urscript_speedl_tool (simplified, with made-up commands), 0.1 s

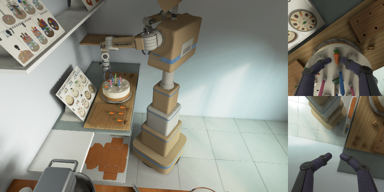R 48 783 1669, -1 100 0, -99 -1 -13, 19, tips 0 -18 146, 0 17 146. L -307 904 1379, 0 100 0, 56 0 83, 22, tips 0 20 146, 0 -19 147. Base. Camera 1893, 2 62 78, 100 -3 0

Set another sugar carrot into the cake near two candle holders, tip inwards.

right: speedl(in_tool([0.000, 0.000, 0.000, 0.00, 0.00, 0.00]), a=5)
right: rq_move(216)
right: set_thumb([0.000, 0.000, 0.000])
right: set_index([0.000, 0.000, 0.000])
left: speedl(in_tool([0.066, -0.144, -0.109, -0.08, 0.00, -0.08]), a=5)
left: rq_move(201)
left: set_thumb([0.000, 0.000, 0.000])
left: set_index([0.000, 0.000, 0.000])
set_base([0.000, 0.000, 0.00])
